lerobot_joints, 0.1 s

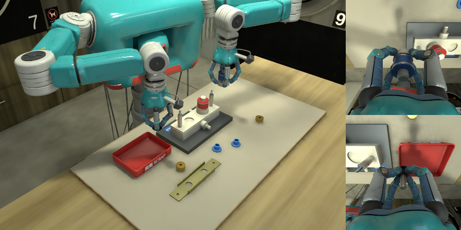R joints 83 55 -66 113 -87 92 14, 424 -176 890, 0 0 -100, -49 -87 0, 13, tips 0 -13 123, 13 0 123, 0 14 123, -14 0 123. L joints 91 47 -66 117 -81 94 60, 376 111 927, 0 0 -100, 87 -49 0, 35, tips 0 24 124, 25 0 123, 0 -25 124, -24 0 123. Torso joints 345. Base. Camera 1110 -539 1477, -69 42 -58, 52 85 -1
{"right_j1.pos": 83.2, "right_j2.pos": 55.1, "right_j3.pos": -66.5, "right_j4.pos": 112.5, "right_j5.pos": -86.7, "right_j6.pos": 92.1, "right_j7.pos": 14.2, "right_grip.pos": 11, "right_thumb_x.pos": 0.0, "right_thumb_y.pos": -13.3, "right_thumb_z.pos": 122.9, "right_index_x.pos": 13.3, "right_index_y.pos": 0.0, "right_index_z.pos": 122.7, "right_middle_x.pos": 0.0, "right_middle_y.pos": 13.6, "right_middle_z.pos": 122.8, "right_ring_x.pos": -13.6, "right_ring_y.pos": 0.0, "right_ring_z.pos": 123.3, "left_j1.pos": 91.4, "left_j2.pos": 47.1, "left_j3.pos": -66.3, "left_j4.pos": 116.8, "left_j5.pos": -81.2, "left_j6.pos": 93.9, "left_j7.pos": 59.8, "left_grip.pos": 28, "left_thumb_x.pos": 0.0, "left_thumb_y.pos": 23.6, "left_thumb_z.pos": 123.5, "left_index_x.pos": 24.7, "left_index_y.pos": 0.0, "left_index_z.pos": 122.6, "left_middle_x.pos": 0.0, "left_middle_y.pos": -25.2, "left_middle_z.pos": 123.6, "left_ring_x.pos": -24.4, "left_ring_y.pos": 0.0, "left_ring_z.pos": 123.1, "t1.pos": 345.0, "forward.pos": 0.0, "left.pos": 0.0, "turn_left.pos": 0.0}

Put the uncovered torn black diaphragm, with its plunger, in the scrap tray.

{"right_j1.pos": 78.8, "right_j2.pos": 58.2, "right_j3.pos": -67.7, "right_j4.pos": 113.3, "right_j5.pos": -90.1, "right_j6.pos": 89.3, "right_j7.pos": 10.7, "right_grip.pos": 0, "right_thumb_x.pos": 0.0, "right_thumb_y.pos": -8.5, "right_thumb_z.pos": 120.7, "right_index_x.pos": 7.3, "right_index_y.pos": 0.0, "right_index_z.pos": 119.8, "right_middle_x.pos": 0.0, "right_middle_y.pos": 7.6, "right_middle_z.pos": 119.9, "right_ring_x.pos": -6.1, "right_ring_y.pos": 0.0, "right_ring_z.pos": 119.9, "left_j1.pos": 91.4, "left_j2.pos": 47.2, "left_j3.pos": -66.3, "left_j4.pos": 116.8, "left_j5.pos": -81.1, "left_j6.pos": 93.9, "left_j7.pos": 59.7, "left_grip.pos": 16, "left_thumb_x.pos": 0.0, "left_thumb_y.pos": 13.4, "left_thumb_z.pos": 119.5, "left_index_x.pos": 13.7, "left_index_y.pos": 0.0, "left_index_z.pos": 118.5, "left_middle_x.pos": 0.0, "left_middle_y.pos": -9.9, "left_middle_z.pos": 117.7, "left_ring_x.pos": -11.1, "left_ring_y.pos": 0.0, "left_ring_z.pos": 118.1, "t1.pos": 345.1, "forward.pos": -0.2, "left.pos": 0.0, "turn_left.pos": 0.0}
